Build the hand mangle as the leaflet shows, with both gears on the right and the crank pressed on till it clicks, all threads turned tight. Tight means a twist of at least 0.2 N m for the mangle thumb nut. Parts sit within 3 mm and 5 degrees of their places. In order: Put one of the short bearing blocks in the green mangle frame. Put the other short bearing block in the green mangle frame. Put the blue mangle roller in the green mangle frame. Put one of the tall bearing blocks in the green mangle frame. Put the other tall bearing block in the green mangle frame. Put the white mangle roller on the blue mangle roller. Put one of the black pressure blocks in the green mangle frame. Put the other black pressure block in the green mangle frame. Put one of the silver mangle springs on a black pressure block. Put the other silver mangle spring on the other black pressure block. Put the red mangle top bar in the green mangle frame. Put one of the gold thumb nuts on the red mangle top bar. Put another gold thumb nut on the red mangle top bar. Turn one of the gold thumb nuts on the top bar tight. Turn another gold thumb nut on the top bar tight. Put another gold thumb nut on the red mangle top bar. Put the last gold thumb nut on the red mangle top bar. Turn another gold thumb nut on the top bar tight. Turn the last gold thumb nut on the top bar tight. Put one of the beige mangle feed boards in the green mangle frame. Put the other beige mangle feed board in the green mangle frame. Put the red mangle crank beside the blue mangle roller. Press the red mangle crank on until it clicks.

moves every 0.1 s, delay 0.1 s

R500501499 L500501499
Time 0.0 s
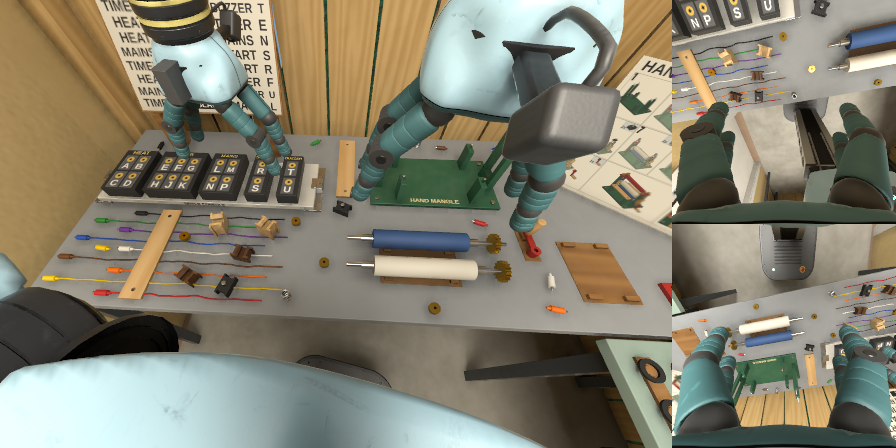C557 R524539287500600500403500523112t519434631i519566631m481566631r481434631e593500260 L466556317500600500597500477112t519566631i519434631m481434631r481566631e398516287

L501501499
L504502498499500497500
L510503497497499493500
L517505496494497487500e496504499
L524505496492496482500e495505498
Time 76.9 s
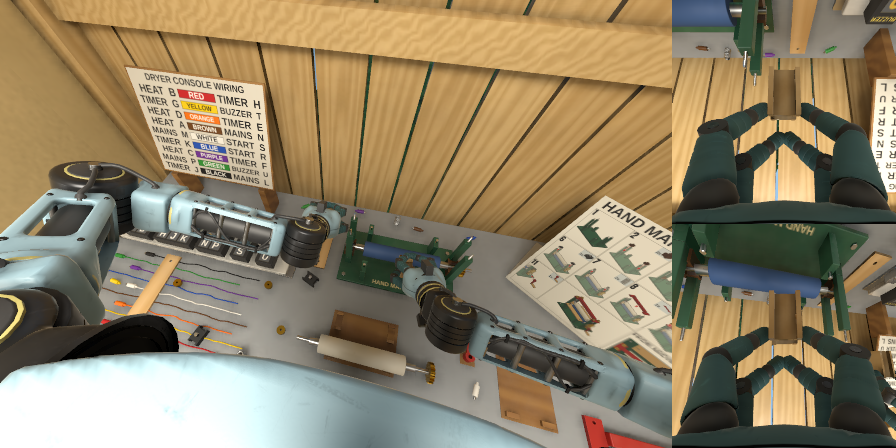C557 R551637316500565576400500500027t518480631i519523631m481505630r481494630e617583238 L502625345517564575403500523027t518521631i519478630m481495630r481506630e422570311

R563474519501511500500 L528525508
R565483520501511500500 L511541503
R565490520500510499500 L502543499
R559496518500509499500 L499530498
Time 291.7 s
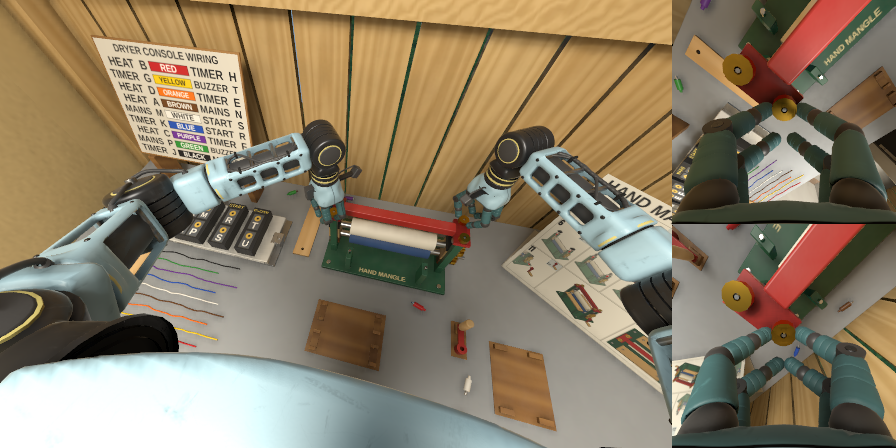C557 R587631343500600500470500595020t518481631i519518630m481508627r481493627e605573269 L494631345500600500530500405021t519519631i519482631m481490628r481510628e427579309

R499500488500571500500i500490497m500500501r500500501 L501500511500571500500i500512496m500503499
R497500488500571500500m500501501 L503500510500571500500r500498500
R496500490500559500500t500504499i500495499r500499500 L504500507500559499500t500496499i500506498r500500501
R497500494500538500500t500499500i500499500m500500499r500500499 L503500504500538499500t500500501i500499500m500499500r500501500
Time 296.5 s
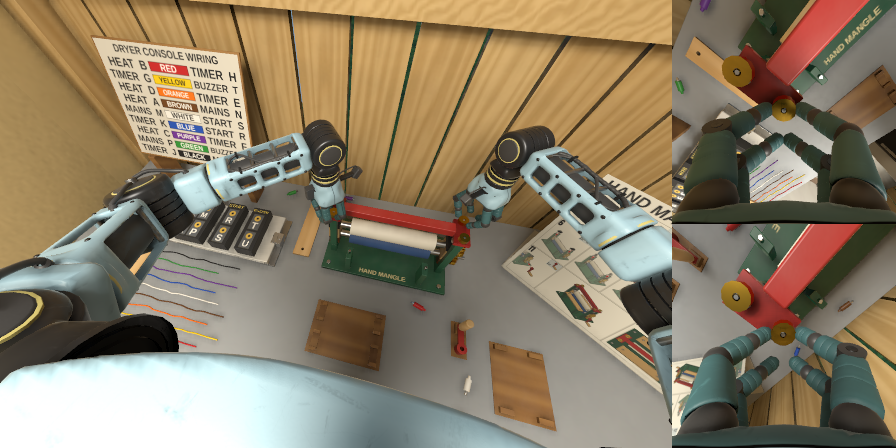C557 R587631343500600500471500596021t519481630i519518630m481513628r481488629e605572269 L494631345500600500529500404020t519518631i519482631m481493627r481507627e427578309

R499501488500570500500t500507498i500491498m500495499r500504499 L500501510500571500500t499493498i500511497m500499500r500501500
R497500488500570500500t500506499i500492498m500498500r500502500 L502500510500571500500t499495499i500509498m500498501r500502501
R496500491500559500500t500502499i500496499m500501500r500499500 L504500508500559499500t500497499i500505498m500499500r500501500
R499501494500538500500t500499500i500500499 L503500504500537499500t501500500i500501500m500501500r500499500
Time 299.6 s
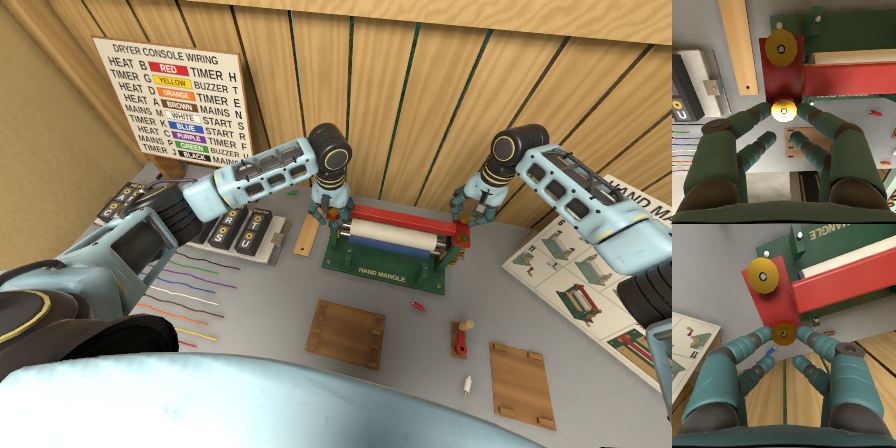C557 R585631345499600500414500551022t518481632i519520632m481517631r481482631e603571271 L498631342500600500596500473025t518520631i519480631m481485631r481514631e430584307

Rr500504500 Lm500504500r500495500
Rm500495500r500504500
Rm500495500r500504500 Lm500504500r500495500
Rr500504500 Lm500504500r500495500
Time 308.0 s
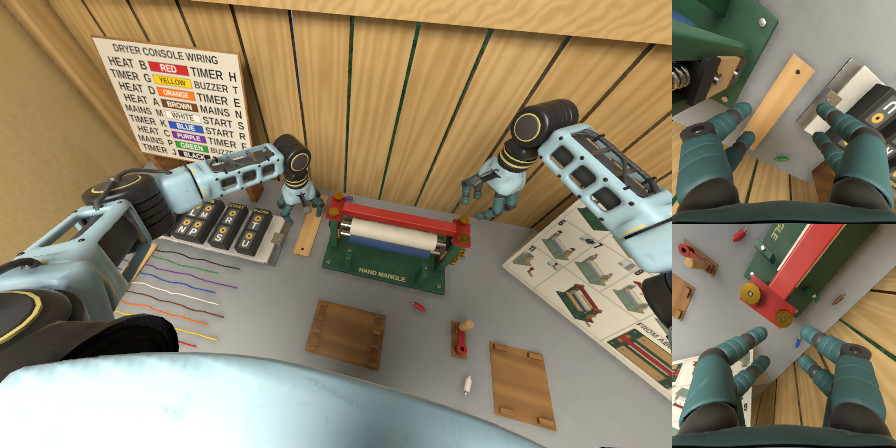C557 R586619343500600500456500590033t519475631i519525631m481524631r481476631e607568270 L476654358500600499403500476067t519542631i519458631m481458631r481542631e422579307

L500545499501541500500
L500539499501536500500
L500525499501523500500
L499513498501512500500
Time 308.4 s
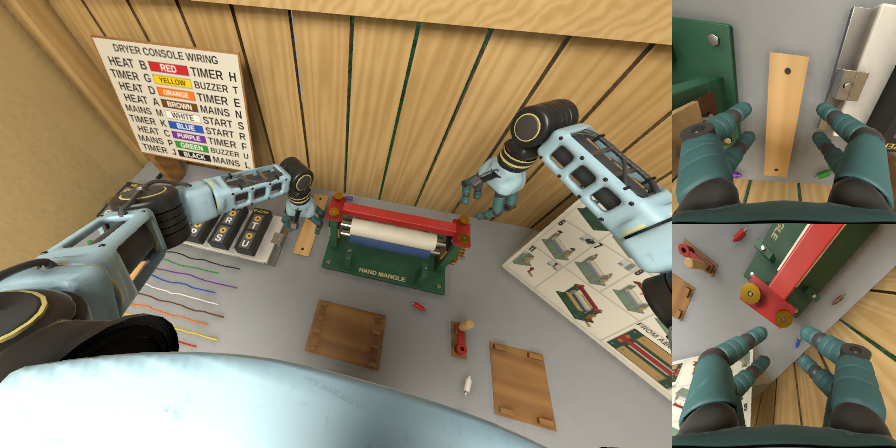C557 R586619343500600500456500590033t519475631i519525631m481524631r481476631e607568270 L475668358500600499402500520067t519542631i519458631m481458631r481542631e428584306

hold
L499501499
hold
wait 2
R500501499
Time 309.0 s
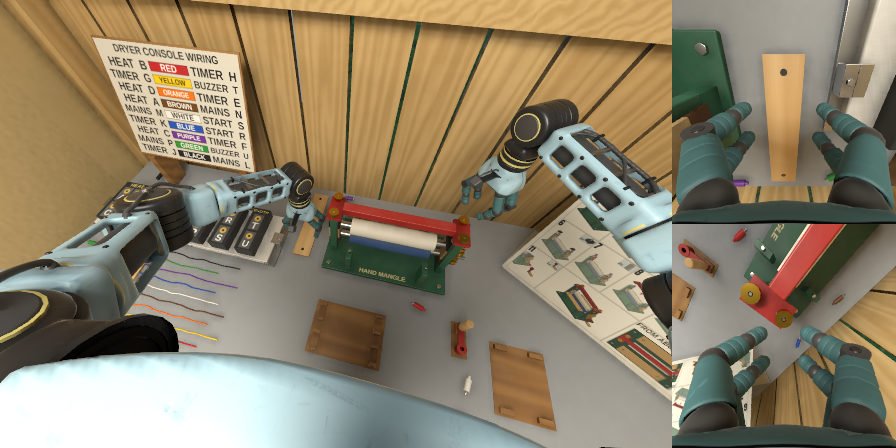C557 R587619343500600500456500590033t519475631i519525631m481524631r481476631e607568270 L475669358500600500403500523067t519542631i519458631m481458631r481542631e428584306

L500500499
hold
R500501499
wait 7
L500511500
L500521500500499499500
L500530500
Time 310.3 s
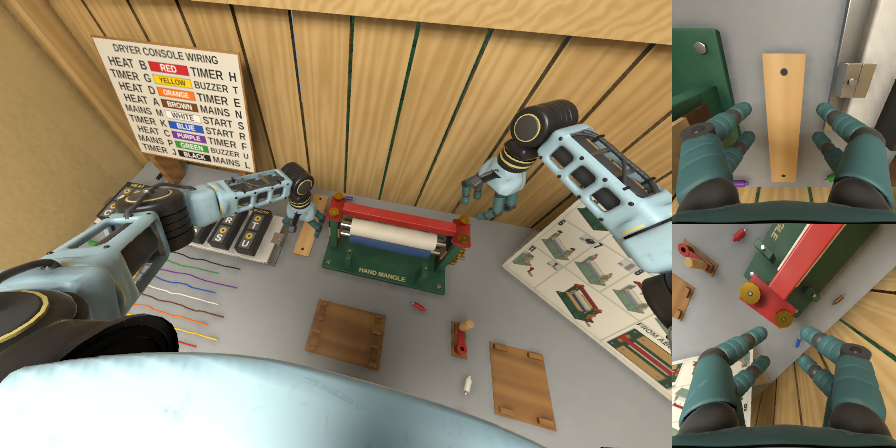C557 R587619343500600500456500590033t519475631i519525631m481524631r481476631e607568270 L476672358500600500403500523067t519542631i519458631m481458631r481542631e430585306

L500531500
L500527499500500500500
L500520499
L499512498
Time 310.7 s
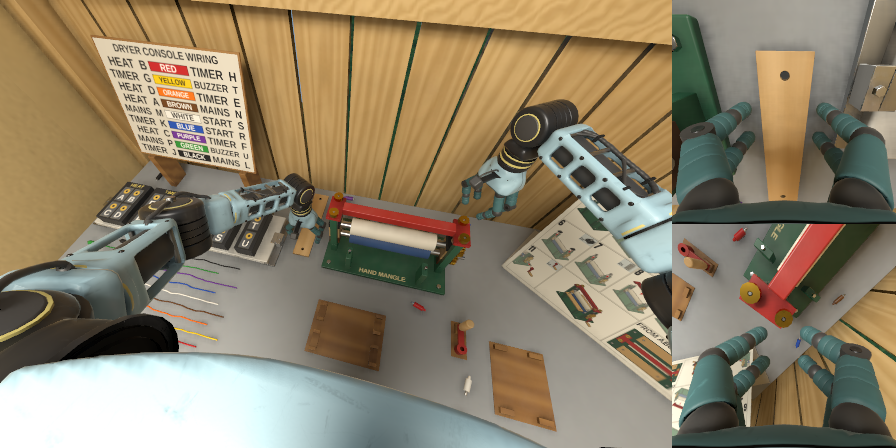C557 R587619343500600500456500590033t519475631i519525631m481524631r481476631e607568270 L476681358501600499403501522067t519542631i519458631m481458631r481542631e436589305

L499506499
hold
Lt500495500i500505500m500505500r500495500
hold
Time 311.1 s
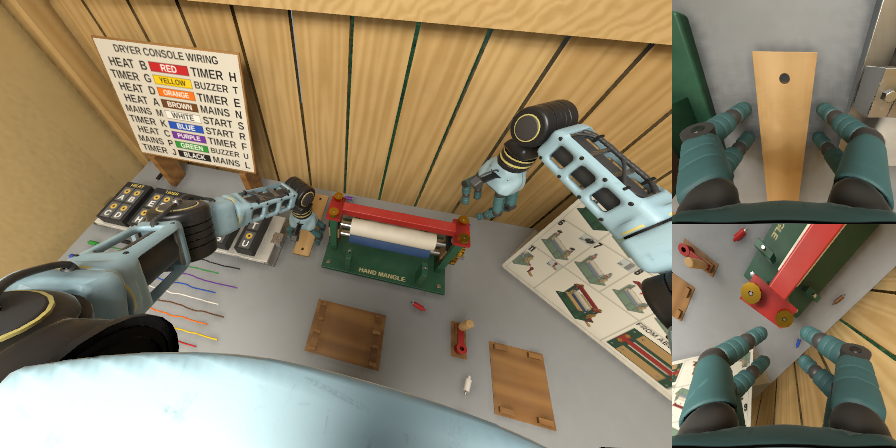C557 R587619344500600500456500590033t519475631i519525631m481524631r481476631e607568270 L475682358500600500403500522066t519541631i519458631m481459631r481541631e437589305

Lt500495500m500505500r500495500
Lt500495500i500505500m500505500r500495500
Lt500495500i500505500m500505500r500495500
Lt500495500i500505500m500505500r500495500
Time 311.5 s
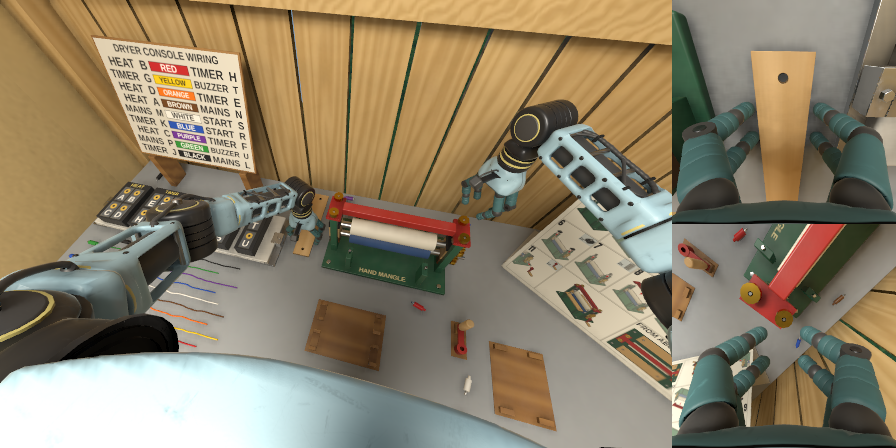C557 R587619344500600500456500590033t519475631i519525631m481524631r481476631e607568270 L475682359500600500403500522058t519537631i519462631m481464631r481537631e437589305

Lt500495500i500505500m500505500r500495500
Lt500495500i500505500m500505500r500495500
Lt500499500i500505500m500500501r500495500
Li500505500r500500501
Lt500493499i500509499m500510499r500491499
Lt500480495i500529492m500530491r500470492
Lt500468489i500544480m500546479r500453480
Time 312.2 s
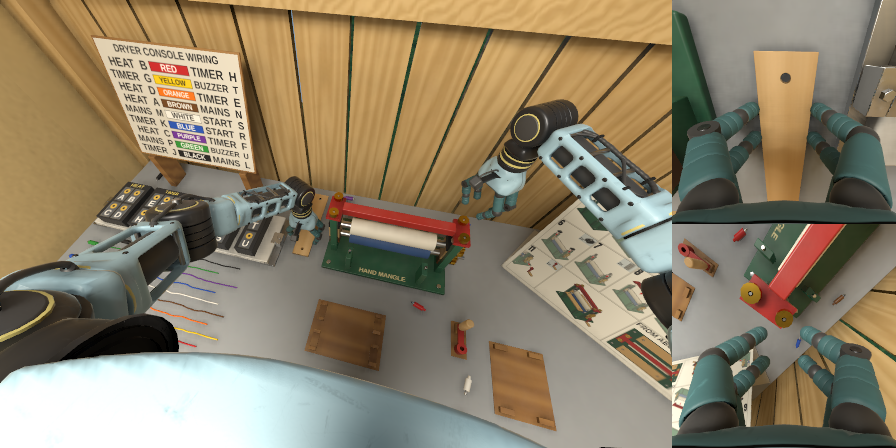C557 R587619344500600500456500590033t519475631i519525631m481524631r481476631e607568270 L475682359500600500403500522051t519534631i519467631m481467631r481534631e436589305

Lt500466487i500549475m500549474r500450475
hold
Lt500474491i500544478m500544478r500455478
Lt500475490i500541478m500541478r500459478
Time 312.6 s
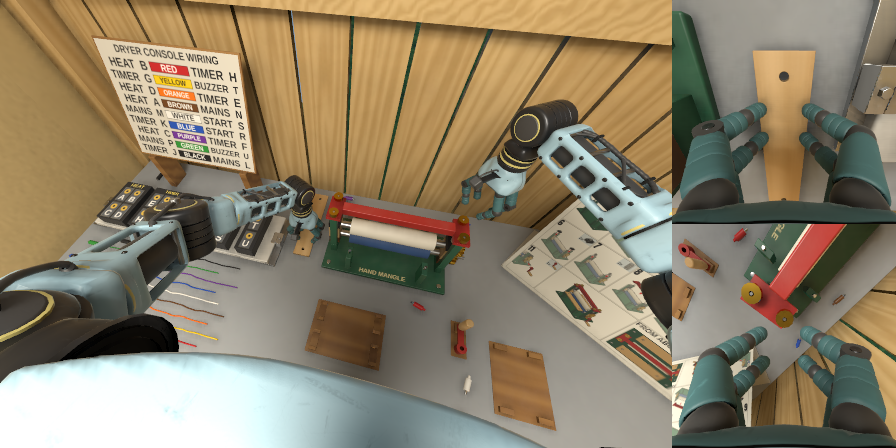C557 R587619344500600500456500590033t519475631i519525631m481524631r481476631e607568271 L476681359501600500403501522035t519526629i519474630m481474630r481526630e436589305

Lt500474490i500541477m500541477
hold
hold
L499494499e493494503
L499480499500501500500
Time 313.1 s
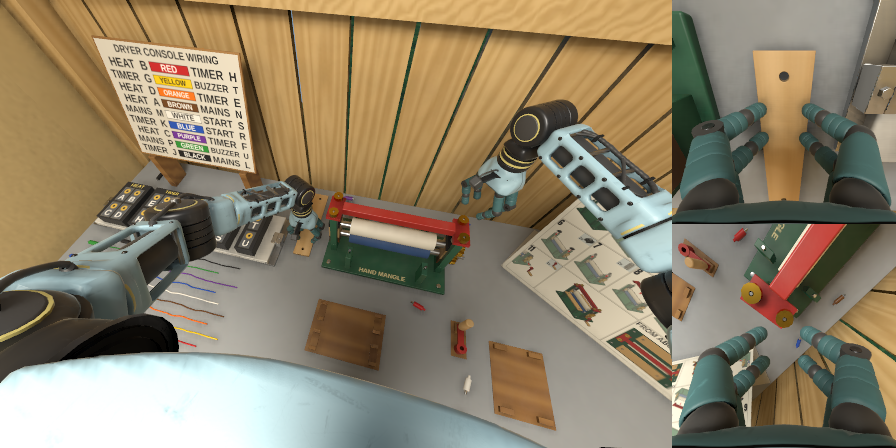C557 R587619344500600500456500590033t519475631i519525631m481524631r481476631e607568270 L475681359500600500403500522035t519526629i519474630m481475630r481526630e436589305

L499460499500504500500
L500444498500508500500
L500432498500515501500
L500424499500521501500
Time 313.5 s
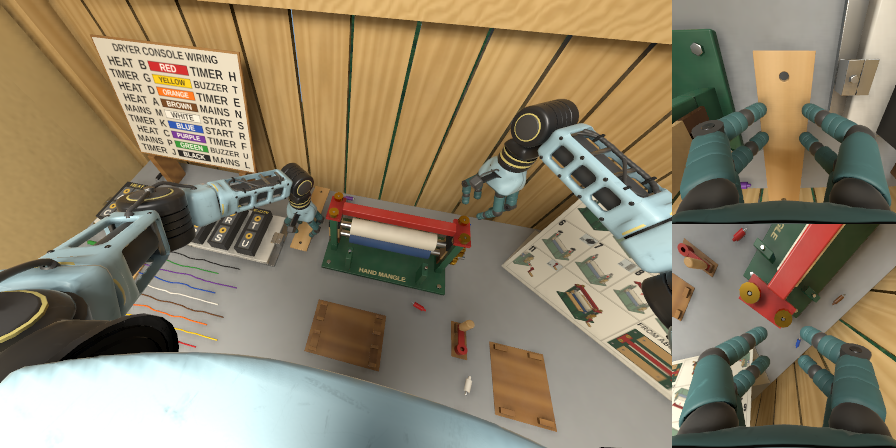C557 R587619343500600500456500590033t519475631i519525631m481524631r481476631e607568270 L476664358500600500405500530035t519526629i519474630m481475630r481526630e426581307

L500420500500525501500
L500419499500526501500e481465508
L504419496501528502500
L510422490501529502500
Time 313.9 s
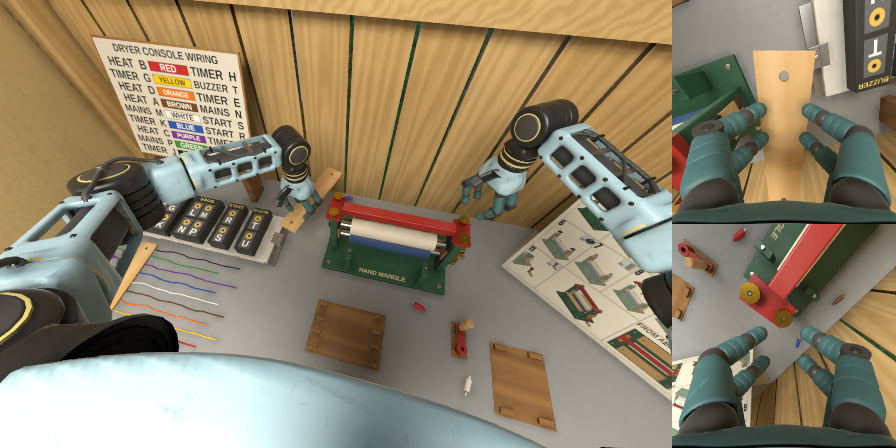C557 R587619343500600500456500590033t519475631i519525631m481524631r481476631e607568270 L476637358499600501418498558035t519526629i519474630m481475630r481526630e418570309

L524435477501532502500
L538451463501533502500
L551471452501532501500
L557486446501529501500
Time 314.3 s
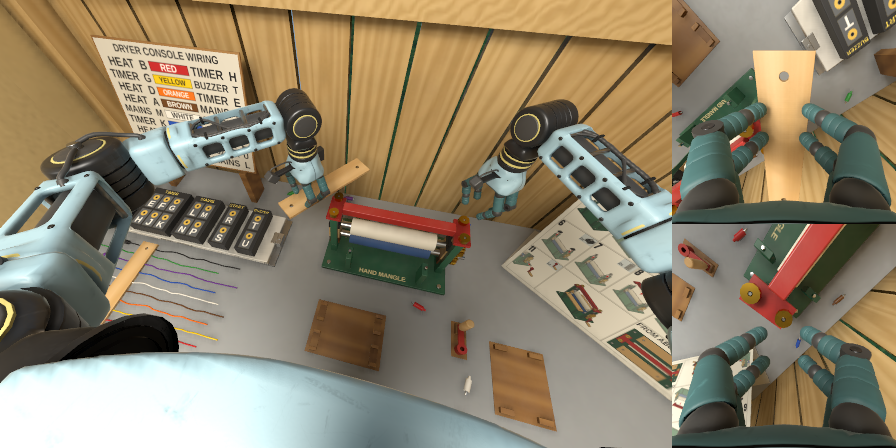C557 R587619343500600500456500590033t519475631i519525631m481524631r481476631e607568270 L487618348498600504446495584035t519526629i519474630m481475630r481526630e420564312

L560496444501527501500
L560501443501527500500e541503510
L558509444502528500500
L554519448502530500500
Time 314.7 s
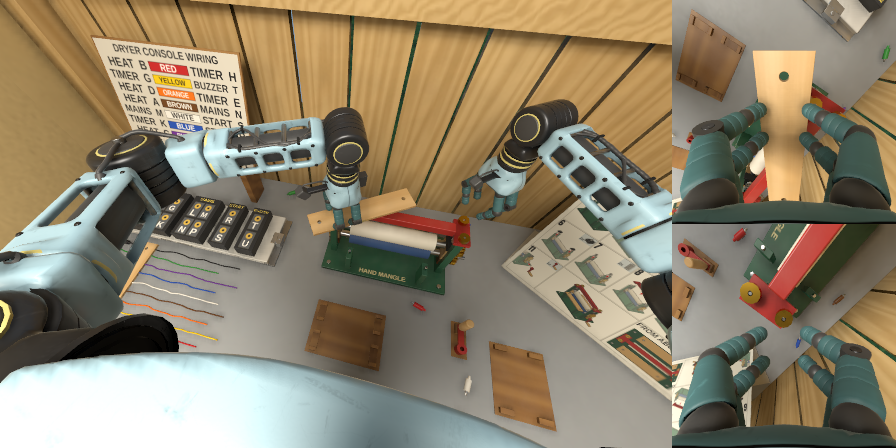C557 R587619343500600500456500590033t519475631i519525631m481524631r481476631e607568270 L508618330498600507476493597035t519526629i519474630m481475630r481526630e433566315

L541540460502531500500
L527558473501530499500
L512569486501526499500
L504568494501521499500
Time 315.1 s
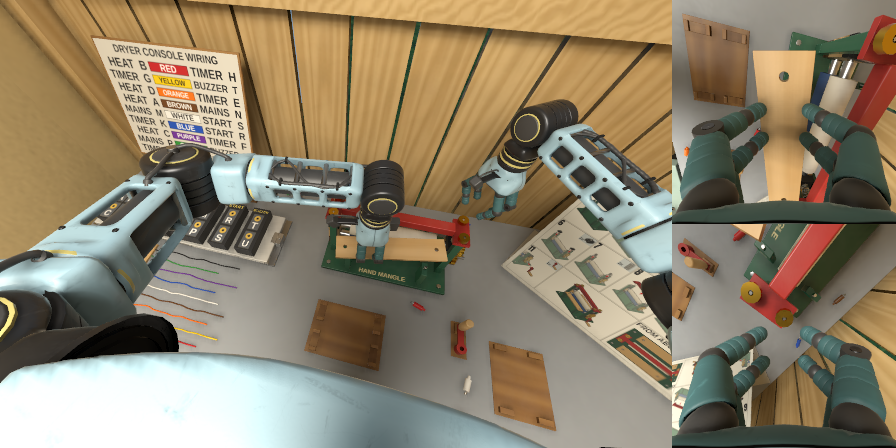C557 R587619344500600500456500590033t519475631i519525631m481524631r481476631e606568270 L520634319500600508511492599035t519526629i519474630m481475630r481526630e443573314

L499560498501514499500
L498550499
L498532499
L499516500
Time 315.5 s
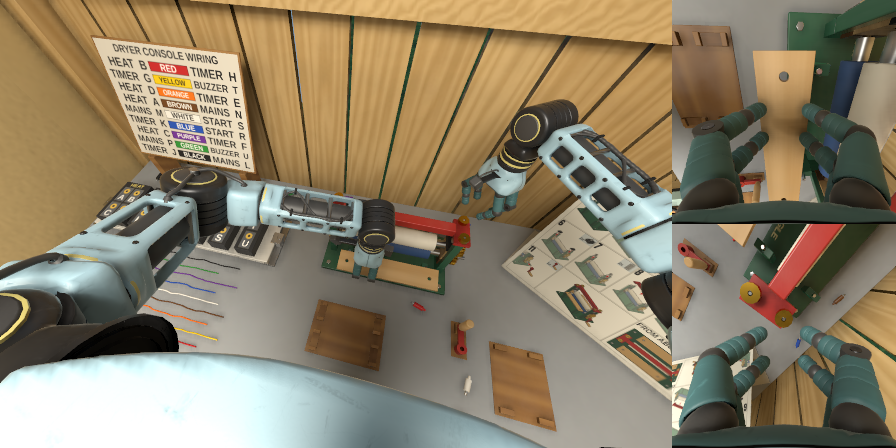C557 R587619343500600500456500590033t519475631i519525631m481524631r481476631e607568270 L520652319502600509523491597035t519526629i519474630m481475630r481526630e445579311

hold
hold
hold
hold
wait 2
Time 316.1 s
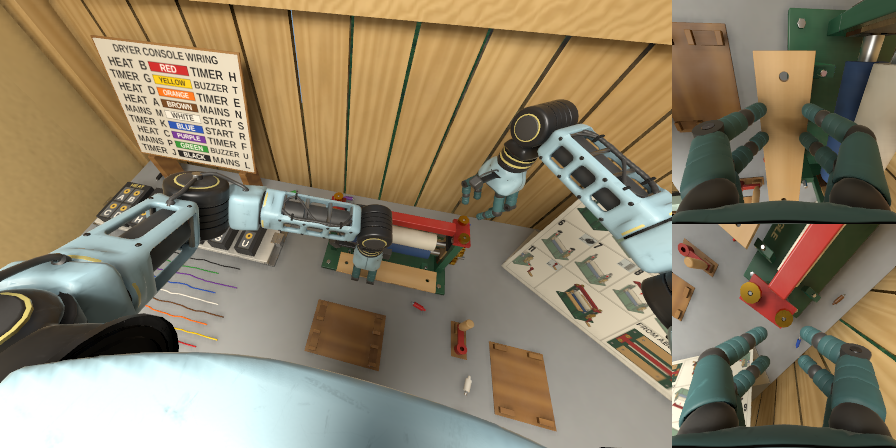C557 R587619343500600500456500590033t519475631i519525631m481524631r481476631e607568270 L520654319502600509523491597035t519526629i519474630m481475630r481526630e445580311

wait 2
L502501510
L504502520501500499500
L506502528
L506502527
L504501520
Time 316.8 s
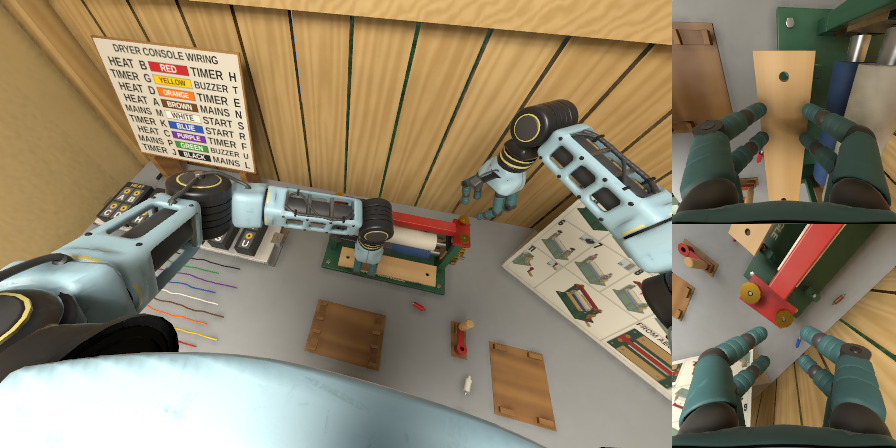C557 R587619343500600500456500590033t519475631i519525631m481524631r481476631e607568270 L521654326502600510523490597035t519526629i519474630m481475630r481526630e447579311

L502502510
L500502503
L500503500
hold
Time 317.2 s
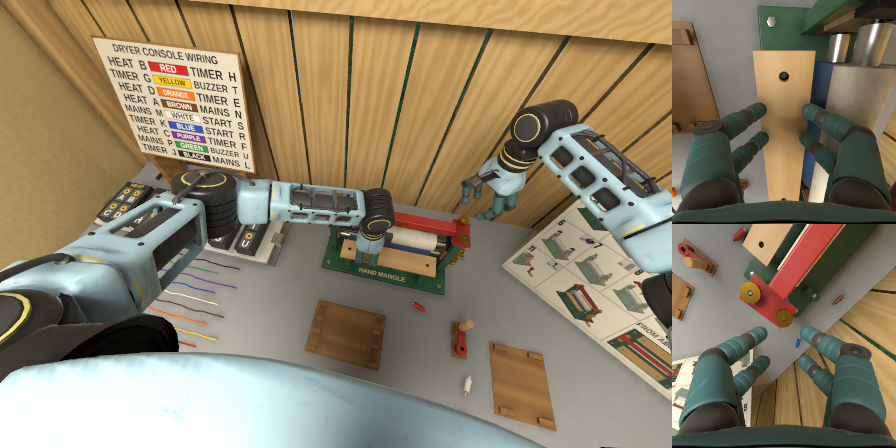C557 R587619343500600500456500590033t519475631i519525631m481524631r481476631e607568270 L522655330503599510523490597035t519526629i519474630m481475630r481526630e448579311

L499503499
L499504499
L499506499
L500506499
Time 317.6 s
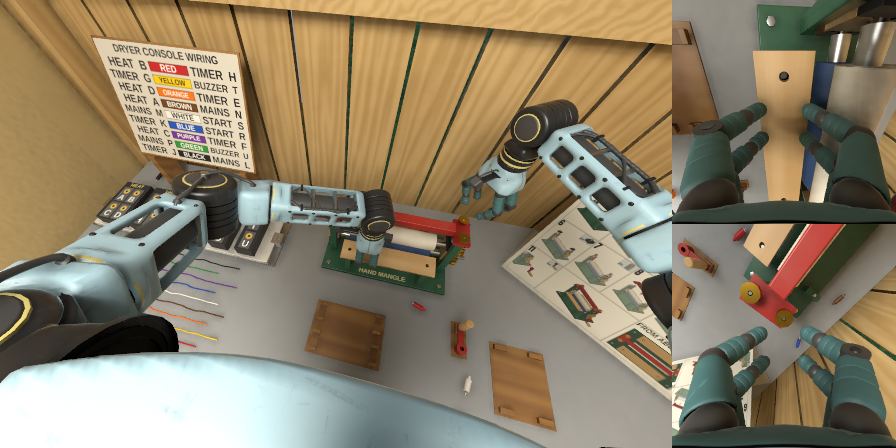C557 R587619343500600500456500590033t519475631i519525631m481524631r481476631e607568270 L522656330503599510523490597035t519526629i519474630m481475630r481526630e449580311

L500506499
hold
hold
hold
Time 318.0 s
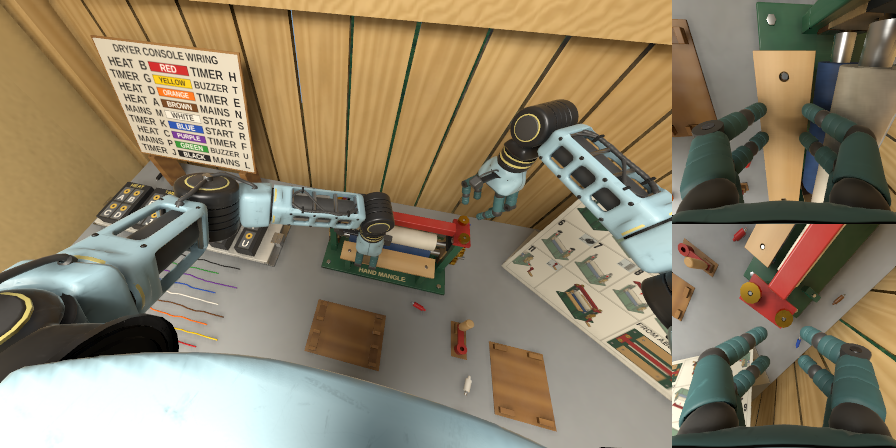C557 R587619343500600500456500590033t519475631i519525631m481524631r481476631e607568270 L522657330503599510523490597035t519526629i519474630m481475630r481526630e449580311

L499503499
L499506499
hold
hold
hold
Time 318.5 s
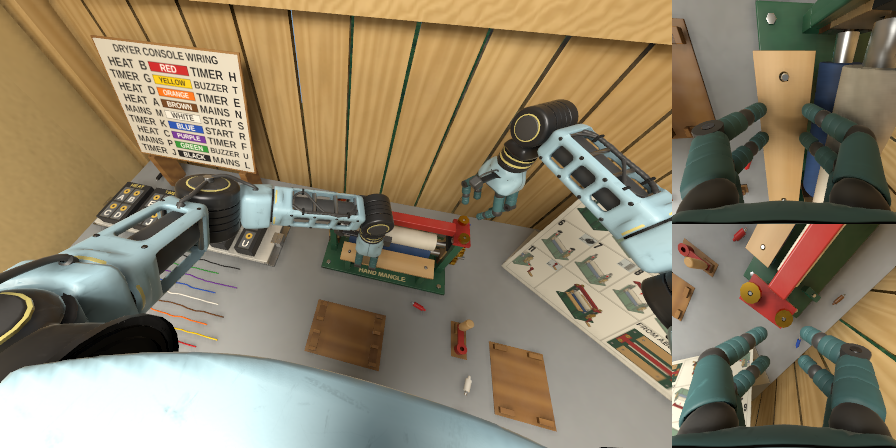C557 R587619344500600500456500590033t519475631i519525631m481524631r481476631e607568270 L522658330503599510523490597035t519526629i519474630m481475630r481526630e449581310

Lt500477492i500538481m500538481r500462481
Lt500489498i500522493m500522493r500478493
Lt500503501i500499500m500499500r500500501
L500503500t500509502i500491501m500491501r500508501
L500503500t500510502i500489501m500489501r500510501
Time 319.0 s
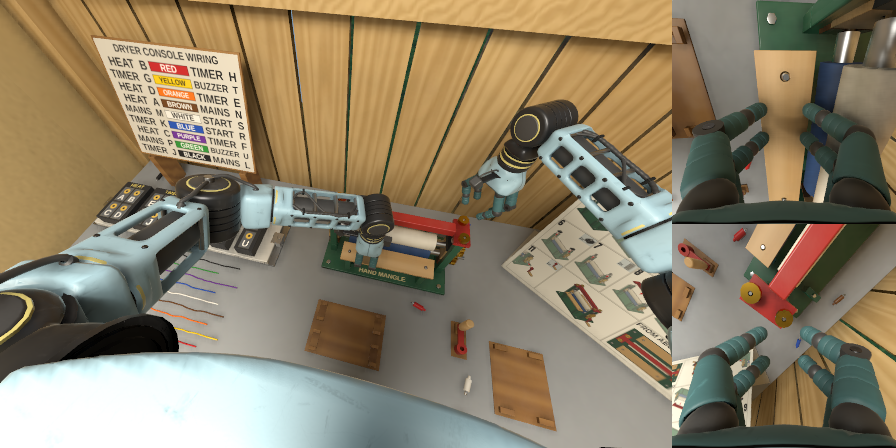C557 R587619344500600500456500590033t519475631i519525631m481524631r481476631e607568270 L523658330503599510523490597038t519528630i519474630m481475630r481527631e449581310

Lt500507502i500487502m500487502r500511501
L499503499t500504501i500488502m500488502r500508501
Li500494501m500495501r500504500
L499498500i500501500m500501500
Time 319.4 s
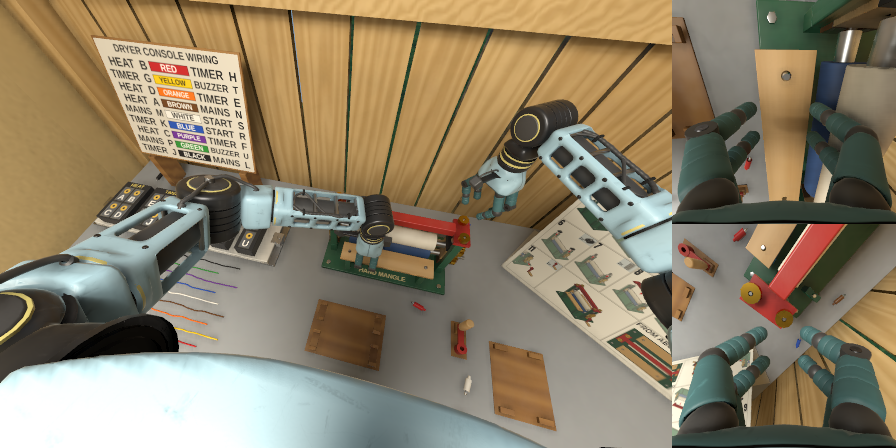C557 R587619344500600500456500590033t519475631i519525631m481524631r481476631e607568270 L523659330503599510523489597056t519535632i519462632m481462632r481535631e449581310

L499493498t500500499i500501499m500501499r500500499
L495482492r500501500
L489470482t500503500i500498500m500498500r500503500e482486508
L473468477t500506500i500495500m500495500r500506500
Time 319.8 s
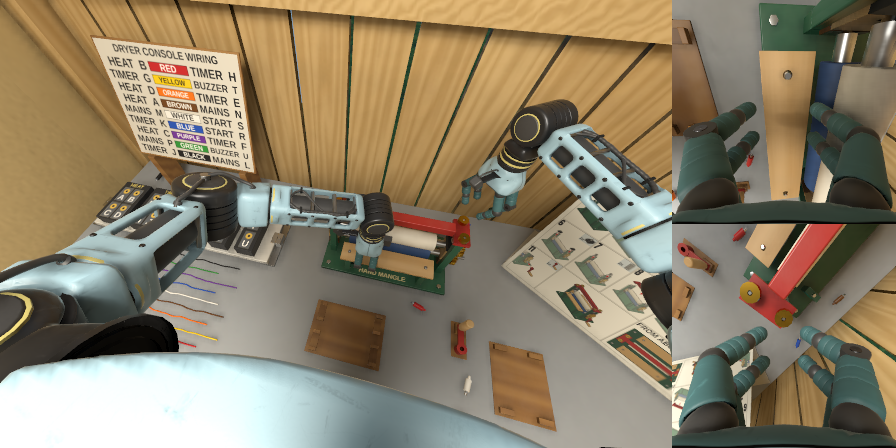C557 R587619343500600500456500590033t519475631i519525631m481524631r481476631e607568270 L521653327503599510523489597056t519535631i519463631m481463631r481536631e446579311

L451478476t500507500i500495500m500495500r500506500
L433492479
L424503480
L429510482
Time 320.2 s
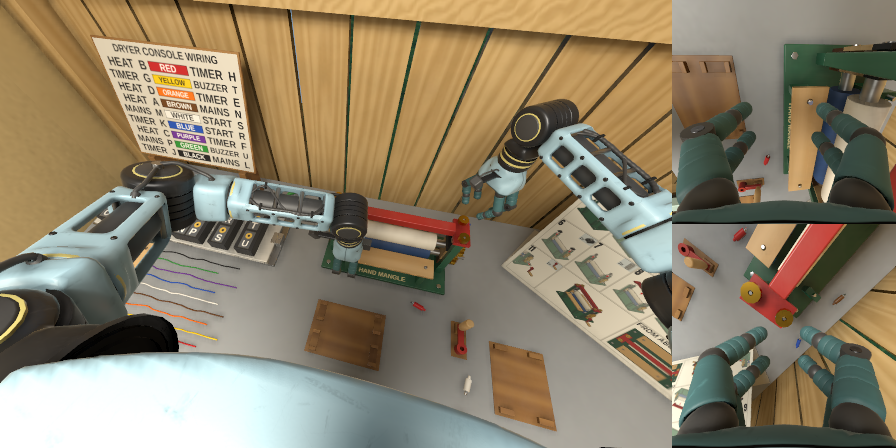C557 R587619343500600500456500590033t519475631i519525631m481524631r481476631e607568270 L502648320504599511523489597067t519542631i519459631m481459631r481541631e426575310

L440516485
L458516489
L476511493
hold
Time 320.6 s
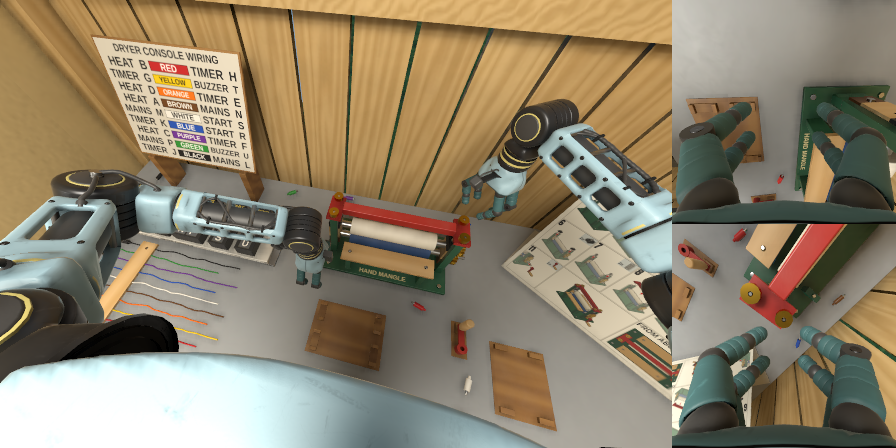C557 R587619344500600500456500590033t519475631i519525631m481524631r481476631e607568270 L486652316503599510523489597067t519542631i519458631m481458631r481542631e412573305

hold
L500501499
hold
L500501499 B497503500
B490512500
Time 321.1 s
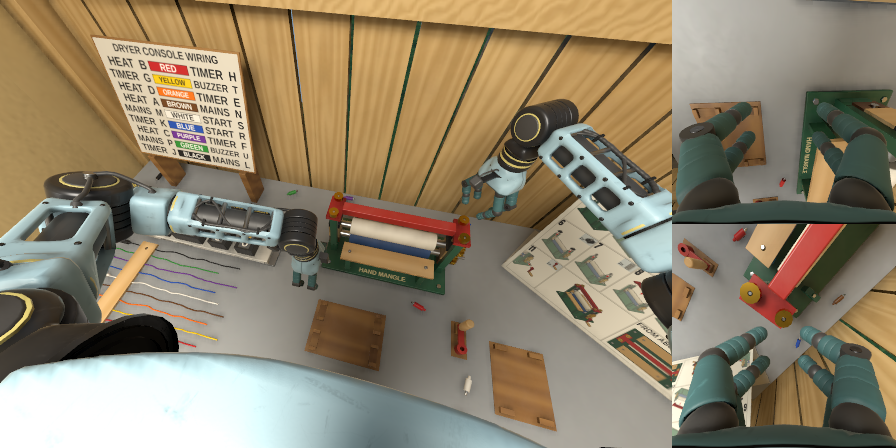C557 R587619344500600500456500590033t519475631i519525631m481524631r481476631e606568270 L485653315503599510523490597067t519542631i519458631m481458631r481542631e411573304

B480525500
B471536500
B466542501
B466542501
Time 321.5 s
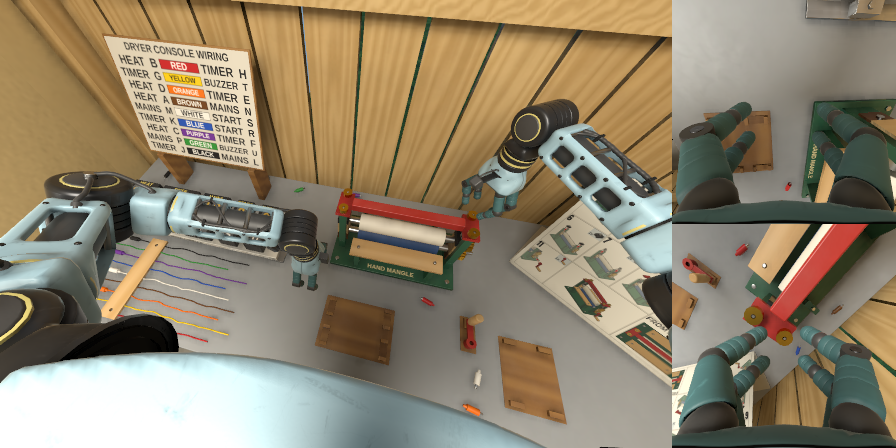C557 R586619343500600500456500590033t519475631i519525631m481524631r481476631e603568268 L485653315503599510523490597067t519542631i519458631m481458631r481542631e408573302

B470537500
B478527500
B489514500
hold
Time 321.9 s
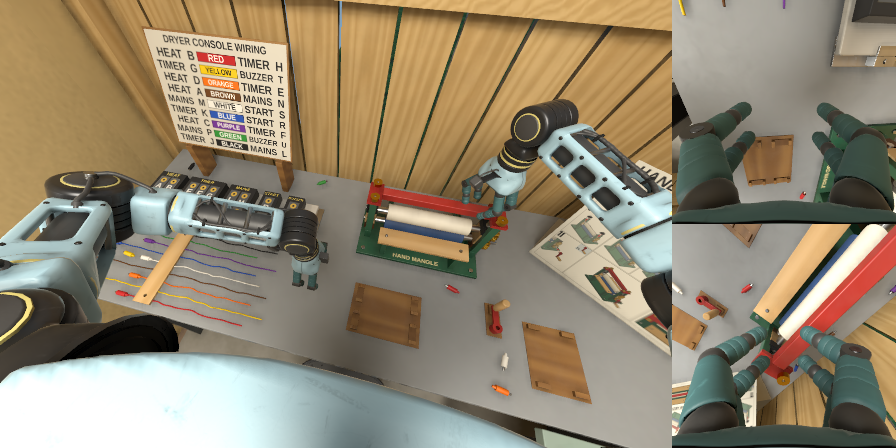C557 R587618344500600500456500590033t519475631i519525631m481524631r481476631e608568270 L486653316503599510523489597067t519542631i519458631m481458631r481542631e413574305

hold
hold
hold
hold
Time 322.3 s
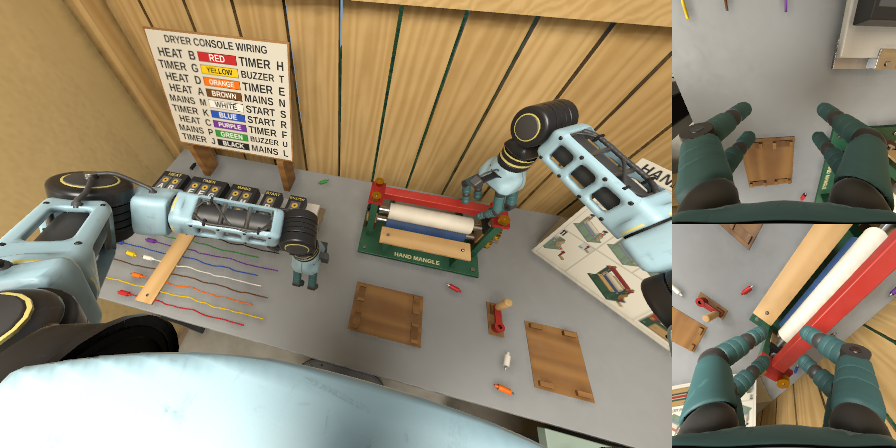C557 R586619343500600500456500590033t519475631i519525631m481524631r481476631e606568269 L485653315503599510523490597067t519542631i519458631m481458631r481542631e411573304

R505500480503495496500t500496500i500504500m500505500r500495500 L480503499500493500500
R514501461506489491500 L462506501499486500500
R523503440509483487500 L442508502499479500500
R524506428511479485500 L432509500498475500500
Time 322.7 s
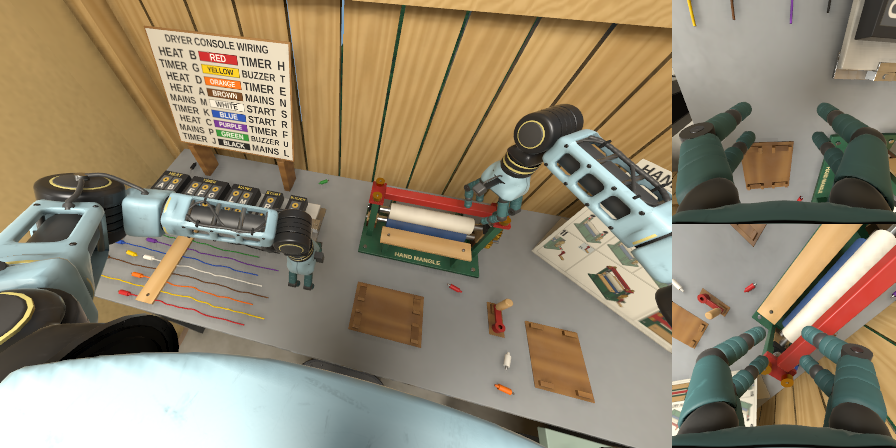C557 R590619336506600505449499586039t519472631i519527631m481528631r481472631e615568258 L478654315502600509513490599067t519542631i519458631m481458631r481542631e403571299

R525516424513477484500 L426510501498473500500
R524529427514476484500 L424511502498472500500
R522544435516476485500 L424511503498472500500
R519554443516477487500 L424511503498472500500
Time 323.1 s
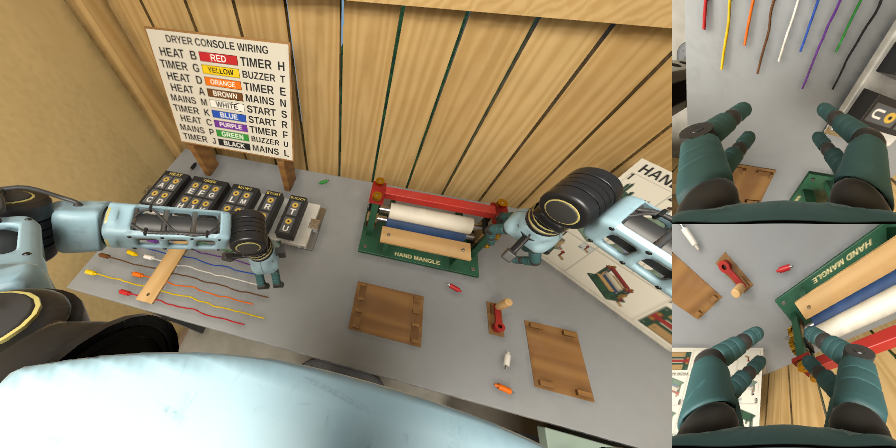C557 R599625313521595525428497569041t519471631i519528631m481529631r481471631e627563230 L453657317500600507481493598067t519542631i519458631m481458631r481542631e389564286

R516561449517477489500 L424511502498472500500
R515565452517477490500 L424510502499472500500
R515567453517477490500 L424510502499472500500
R515566454517478490500 L424510503499472500500
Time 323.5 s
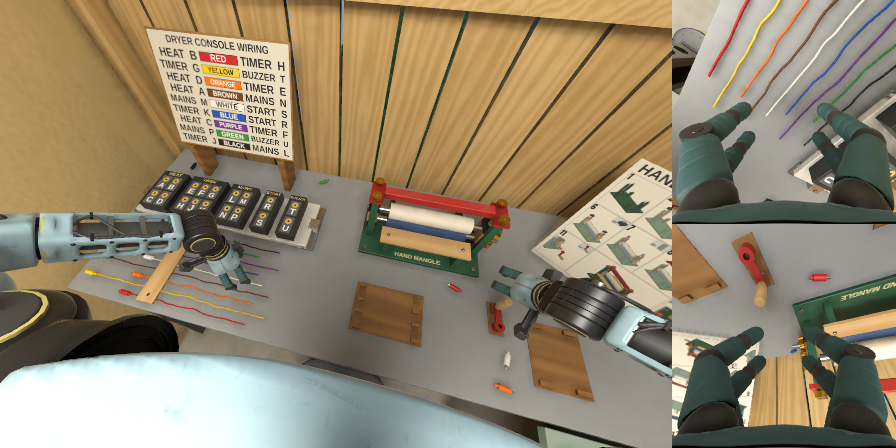C557 R606646296523583550412497547041t519471631i519529631m481529631r481471631e628557215 L426660317499600505449495586067t519542631i519458631m481458631r481542631e382557275

R513560458515480491500 L424511503498472499500
R509550465512483493500 L424511503498472499500
R505533478508489496500 L423511502499472499500
R502516489 L424510503499472500500
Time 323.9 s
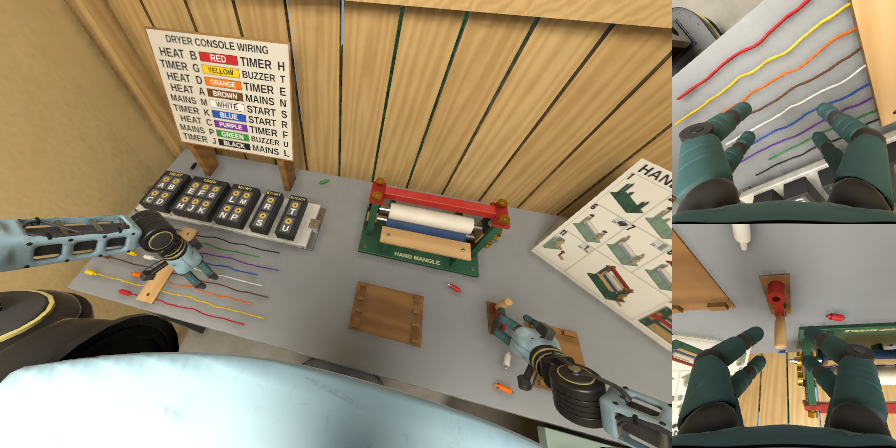C557 R610665283517571568403500525041t519471631i519529631m481529631r481471631e627563213 L400664318499600502423498564067t519542631i519458631m481458631r481542631e379553269

L423510502499472500500
L426510503499473499500
R500501501 L435509502499476499500
L447507502500481500500
